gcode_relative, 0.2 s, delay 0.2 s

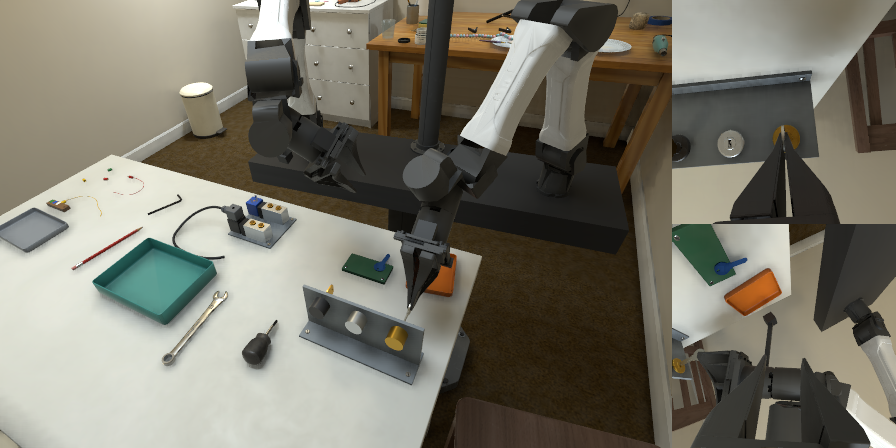R 333 -54 201, -21 77 -61, -83 19 53, 33. L 474 96 79, 85 -7 -52, 8 100 0, 1. Camera 876 171 587, -69 -35 -64, -40 92 -7

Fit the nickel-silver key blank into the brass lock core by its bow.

T2 G91 G1 X3.4 Y0.4 Z1.4 A-0.5 B0.1 C-0.2 S0.0
